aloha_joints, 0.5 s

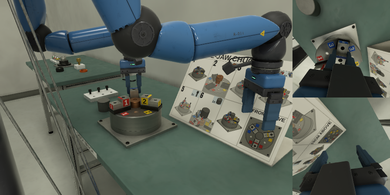R joints 15 17 79 0 -95 13, 524 -334 142, 0 0 -100, -47 -88 0, 94. L joints -22 -6 104 1 -98 88, 376 93 129, -1 -2 -100, 91 -41 0, 32. Torso joints 845. Base. Camera 16 -622 398, 47 81 -35, 86 -51 -3
[-0.380, -0.102, 1.814, 0.020, -1.711, 1.533, 0.34, 0.261, 0.289, 1.380, 0.000, -1.666, 0.227, 1.00, 0.845, 0.000, 0.000, 0.000]

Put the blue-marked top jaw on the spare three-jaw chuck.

[-0.379, -0.102, 1.800, 0.019, -1.697, 1.528, 0.17, 0.261, 0.289, 1.379, 0.000, -1.666, 0.228, 1.00, 0.845, 0.000, 0.000, 0.000]
